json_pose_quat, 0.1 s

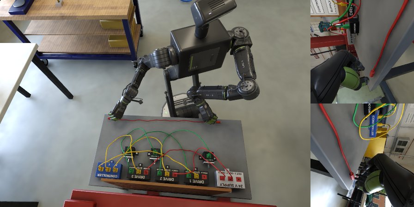R 140 -601 44, -26 -72 -64, 94 -33 -1, 11, tips 15 28 125, 15 65 125, 6 43 74, -10 40 66, -22 39 59. L 351 13 43, 25 72 -64, -94 33 1, 11, tips 15 -28 125, 15 -65 126, 7 -44 74, -10 -40 66, -21 -39 59. Base. Camera 718 -380 1137, -47 6 -88, 26 96 -8
{"right": {"position": [0.140, -0.601, 0.044], "rotation": [0.241, 0.738, 0.526, -0.347], "gripper": 0.011, "thumb": [0.015, 0.028, 0.125], "index": [0.015, 0.065, 0.125], "middle": [0.006, 0.043, 0.074], "ring": [-0.010, 0.040, 0.066], "little": [-0.022, 0.039, 0.059]}, "left": {"position": [0.351, 0.013, 0.043], "rotation": [0.344, -0.523, 0.740, 0.247], "gripper": 0.011, "thumb": [0.015, -0.028, 0.125], "index": [0.015, -0.065, 0.126], "middle": [0.007, -0.044, 0.074], "ring": [-0.010, -0.040, 0.066], "little": [-0.021, -0.039, 0.059]}, "base": [0.000, 0.000, 0.000]}

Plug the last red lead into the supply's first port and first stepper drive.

{"right": {"position": [0.142, -0.602, 0.044], "middle": [0.006, 0.044, 0.074], "little": [-0.021, 0.040, 0.059]}, "left": {"position": [0.353, 0.013, 0.042], "middle": [0.007, -0.044, 0.073], "ring": [-0.010, -0.040, 0.065]}}
